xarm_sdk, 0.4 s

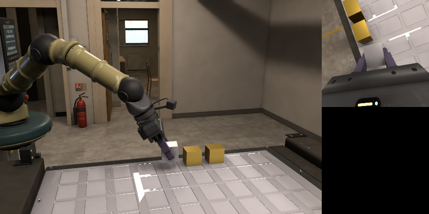R 622 -443 51, 50 -8 -86, -16 -99 0, 42. Camera 431 -1246 419, 19 94 -26, 98 -20 0
arm.set_servo_cartesian([621.6, -443.0, 50.7, -179.8, -30.1, -9.1])
arm.set_gripper_position(326)

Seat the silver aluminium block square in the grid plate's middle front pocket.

arm.set_servo_cartesian([623.5, -441.6, 36.3, -179.8, -31.0, 0.0])
arm.set_gripper_position(249)
